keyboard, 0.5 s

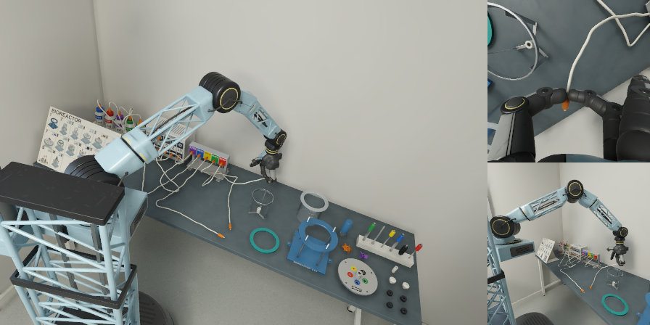R 309 1081 1243, 6 100 1, -40 1 92, 0, tips 0 -14 157, 30 115 165, 0 8 161, -30 115 164. Base. Camera 2015, 11 62 78, 98 -17 0

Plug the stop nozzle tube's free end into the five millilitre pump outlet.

> a111 r25 s42 k7 q8 j6 ring 0 1 -1
